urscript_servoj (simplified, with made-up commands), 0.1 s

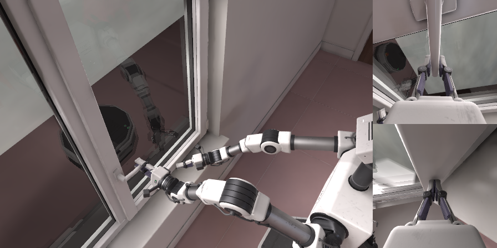R joints 81 -19 37 140 -38 -65, 794 112 698, 70 68 -20, -14 -15 -98, 0. L joints 136 18 96 -17 51 73, 785 361 1047, 100 -1 2, -2 -27 96, 17. Torso joints 516. Camera 189 778 2109, 41 -50 -76, -81 -59 -4
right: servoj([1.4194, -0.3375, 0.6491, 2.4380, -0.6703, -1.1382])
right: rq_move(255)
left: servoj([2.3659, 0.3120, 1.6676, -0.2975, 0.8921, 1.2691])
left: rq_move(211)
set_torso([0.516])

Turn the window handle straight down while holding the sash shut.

right: servoj([1.4071, -0.3350, 0.6178, 2.4252, -0.6505, -1.1211])
right: rq_move(242)
left: servoj([2.3162, 0.3316, 1.6554, -0.3122, 0.9121, 1.0775])
left: rq_move(255)
set_torso([0.515])
